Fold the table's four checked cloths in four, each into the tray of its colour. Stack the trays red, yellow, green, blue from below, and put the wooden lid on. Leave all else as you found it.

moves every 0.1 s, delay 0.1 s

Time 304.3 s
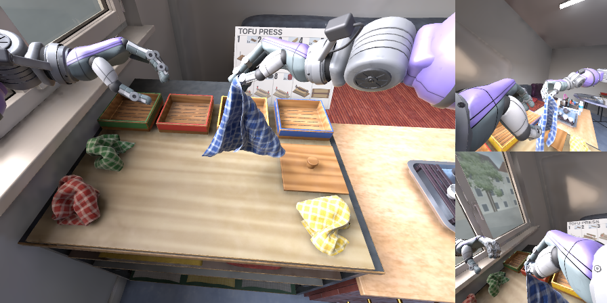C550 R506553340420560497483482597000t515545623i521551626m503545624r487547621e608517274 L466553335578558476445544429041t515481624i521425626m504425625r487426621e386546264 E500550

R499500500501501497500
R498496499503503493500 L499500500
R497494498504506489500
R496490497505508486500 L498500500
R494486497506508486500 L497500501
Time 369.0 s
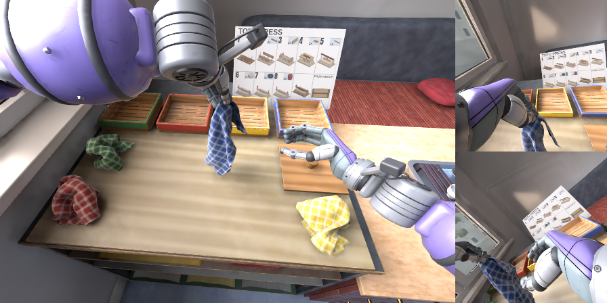C550 R536585327407522530531498595040t515519624i521575626m504574625r487575622e617567230 L500566344533593517532506405000t514456623i522451625m503449627r488453622e418527296 E500550

R488481497501505509500 L494475507501491502500
R491486498501503507500 L496482505501494501500
R495492499501502504500 L498490503
R498497500
L500500501500499500500
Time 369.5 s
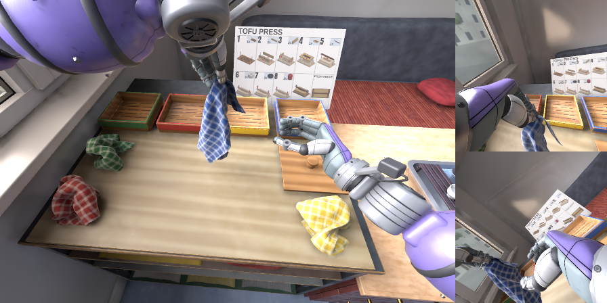C550 R531576327408509538538500592040t515519624i521575626m504574625r487575622e611577227 L498555347528594522543508410000t514456623i522451625m503449627r488453622e422521297 E500550

hold
hold
hold
hold
hold
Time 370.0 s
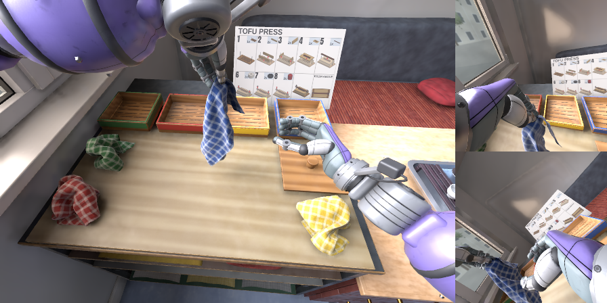C550 R531576327408509538538500592040t515519624i521575626m504574625r487575622e610577227 L498555347527594522544508411000t514456623i522451625m503449627r488453622e422521297 E500550

hold
hold
hold
hold
hold
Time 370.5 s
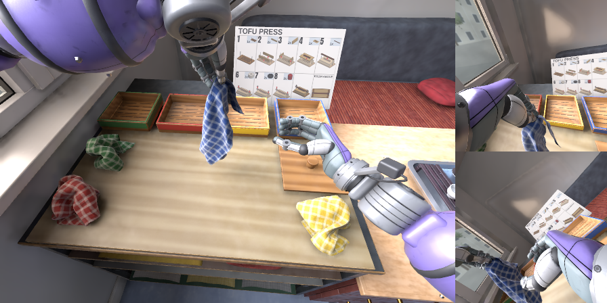C550 R531576327408509538538500592040t515519624i521575626m504574625r487575622e611577227 L498555347527594522544508411000t514456623i522451625m503449627r488453622e422521297 E500550

hold
hold
hold
hold
hold
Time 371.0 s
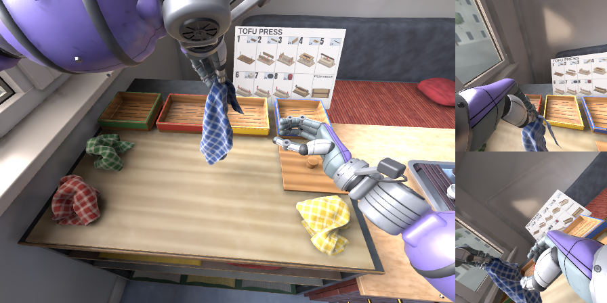C550 R531576327408509538538500592040t515519624i521575626m504574625r487575622e611577227 L498555347527594522544508411000t514456623i522451625m503449627r488453622e422521297 E500550

hold
hold
R495498504500503499500t500502500i500498500m500499500r500497500
R488495508500507499500t500504499e488513510
R481492513499512499500t501511499i500494499m500498500e476524517
R477491516499516498500t500502500i500498500m500500501e464533521
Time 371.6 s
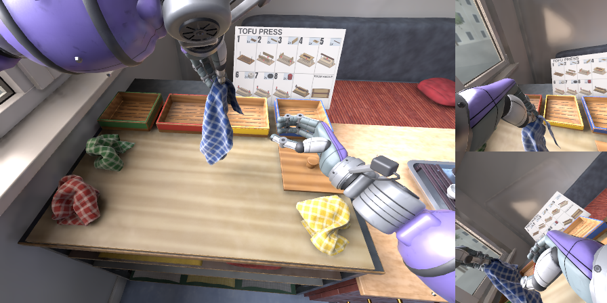C550 R529575328409509541541500591039t515520624i521574626m504574625r487574622e608579229 L498555347527594522544508411000t514456623i522451625m503449627r488453622e422521297 E500550

R475492517499517497500t500507499i500495499m500498500e454539523
R477493516499517497500t499495500i500502500m500499500e450535522
R478496515499513499500t499496501e454526521
R480498515499508499500e462517519
R482501515499504499500e473510516
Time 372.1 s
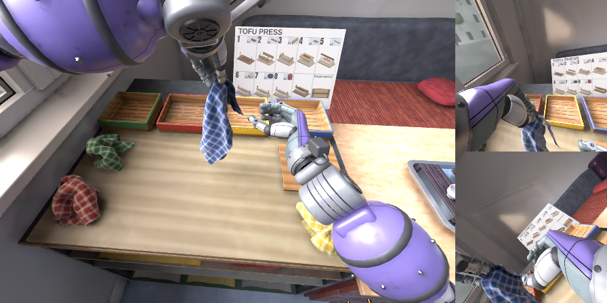C550 R518571338425513564565500576033t515524624i521571625m504572625r487572622e587596240 L498555347527594522544508411000t514456623i522451625m503449627r488453622e422521297 E500550

R483501515e479505515
R485503514e484503513
R486504513
R489504510
R493503507
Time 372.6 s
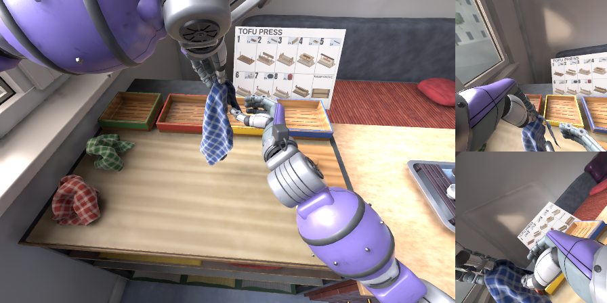C550 R509573345427514567568500574035t514522625i521572625m504572625r487572622e575599248 L498556347527594522544508411000t514456623i522451625m503449627r488453622e422521297 E500550

R497502503
hold
hold
hold
Rt501507499i500496500m500495500r500494500
hold
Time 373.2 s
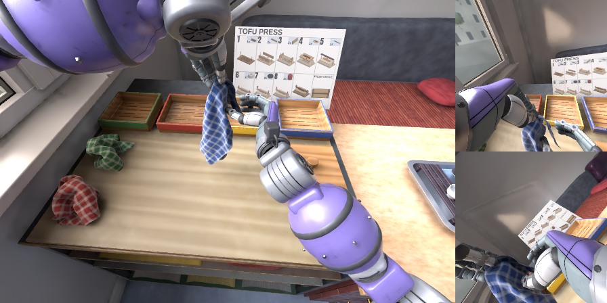C550 R507573347427514567568500574035t514522625i521572625m504572625r487572622e573600249 L498555347527594522544508411000t514456623i522451625m503449627r488453622e422521297 E500550

Ri500496500m500495500r500494500
Rt500504500i500496500m500495500r500494500
Ri500496500m500495500r500494500
Rt500502500i500496500m500495500r500494499
Rt500503500i500496500m500495500r500494499
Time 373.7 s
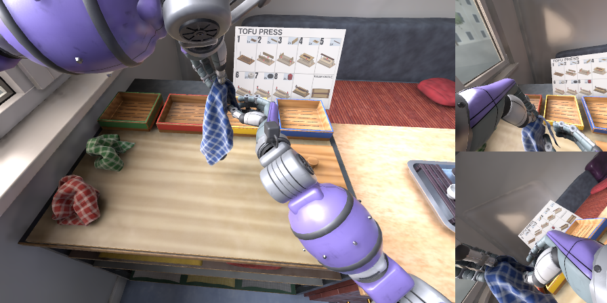C550 R507573347427514567568500574020t515530624i521565625m504563625r487562622e573600249 L498555347527594522544508411000t514456623i522451625m503449627r488453622e422521297 E500550

Rt500503500i500496500m500495500r500494500
Rt500503500i500496500m500495500
Rt500504500i500496500m500495500r500495500
Rt499504500i500496500m500495500r500495500
Rt499504500i500496500m500495500
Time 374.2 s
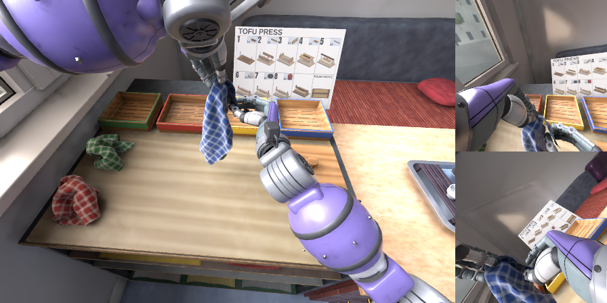C550 R507573347427514567568500574009t516534624i521559625m504556625r487554622e573600249 L498555347527594522544508411000t514456623i522451625m503449627r488453622e422521297 E500550

Rt500504500i500496500m500495500r500495500
Rt500504500i500495500m500495500r500495500
Rt500504500i500495500m500495500
Rt500504500i500495500m500496500
Rt500505500i500495499
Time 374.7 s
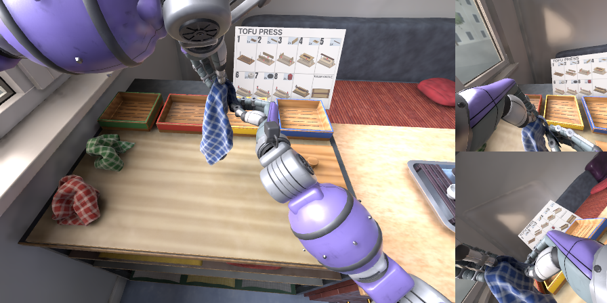C550 R507573347427514567568500574000t515539625i521553626m504549626r487547622e573600249 L498555347527594522544508411000t514456623i522451625m503449627r488453622e422521297 E500550

Rt500507500i500494499
hold
Rt502519493i498489496m501493496
Rt504535482i497480490m501488493
Rt506548473i496471485m502485491
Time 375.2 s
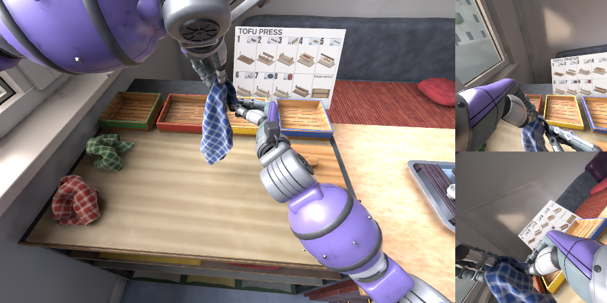C550 R507573347427514567568500574000t515540626i521552626m504549626r487547622e573600249 L498555347527594522544508411000t514456623i522451625m503449627r488453622e422521297 E500550

hold
hold
Rt506544474m502487492
hold
hold
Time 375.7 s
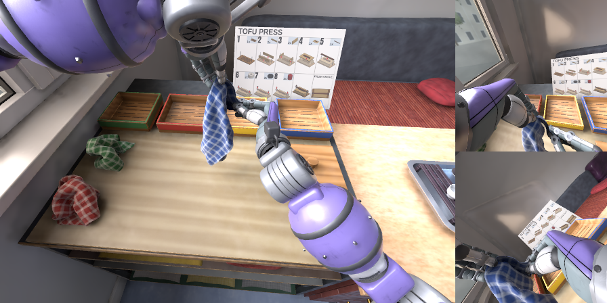C550 R507573347427514567568500574000t515544625i522551626m503547625r487547622e573600249 L498555347527594522544508411000t514456623i522451625m503449627r488453622e422521297 E500550

hold
hold
hold
R501498500500498497500 L498501499500502499500
R503494499500497494500 L496501498501504498500
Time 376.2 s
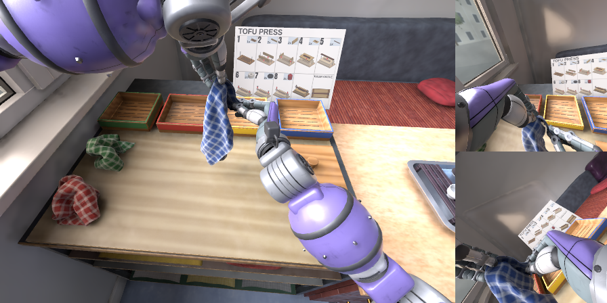C550 R507573347427515567567499574000t515544625i522551626m503547626r487547622e573600249 L498555347528594522544508411000t514456623i522451625m503449627r488453622e422521297 E500550

R504490499499496490500 L493502498501506497500
R504487498499494487500 L492502498501507496500
R504485498499493485500e527476522 L491502497502508495500e477505488
R503486497499493484500 L491502497502508495500e477505487
R502485497499493484500 L491502496502508495500e477505486
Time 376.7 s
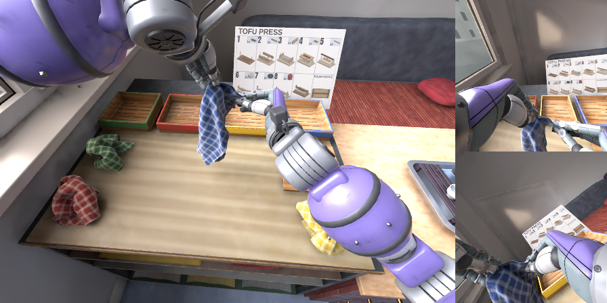C550 R509569346426528560560489579000t515545625i522551626m503547626r487547622e583592256 L495556346535591521535508407000t513456623i522451625m503449627r488453622e414523294 E500550

R500486497499493485500 L491502496502508495500t507462477i496524487m502517490e479507486
R500485497499493485500 L491501496501508495500t505476487i498513493m501508494r499493501
R498484496498493485500 L491500496501508495500t503502498i500490501m500488500r499484501
R497483495499493484500 L492500496501507495500t502523502i500476501m501477501r499472502
R495484495499493484500 L492500495502507495500t505528502i502475500m502483498r500481500
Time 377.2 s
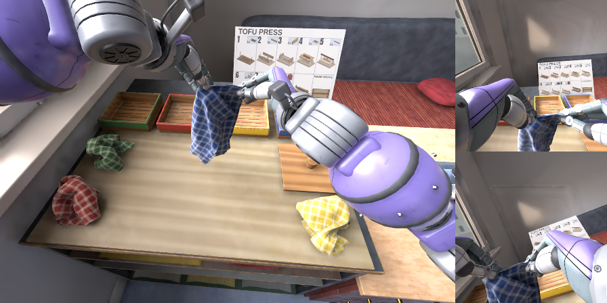C550 R509561344430552550544475587000t514546625i522551626m503548626r487547622e591580267 L490557344547587517521508402000t511456622i520447625m503442627r487443623e403527286 E500550

R493483495499493484500 L492501494502507496500t503526502i501479499m501486498r501491498
R492483495499493485500 L491501494502507496500t501511500i500493499m500495498r501496498
R492483495499493485500 L491501495501507496500t500502500m500498499
R492482496498494485500 L489501495501507496500t499498500
R492480496498494485500 L485502496501507496500i500501500
